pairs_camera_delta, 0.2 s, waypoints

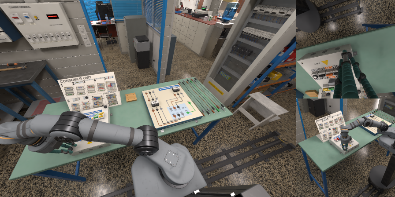R -470 302 616, 10 59 80, -71 60 -36, 30. Base. Camera 737, 0 -68 -73

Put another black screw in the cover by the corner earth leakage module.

position x=-1 y=+0 z=+0 grip=+16
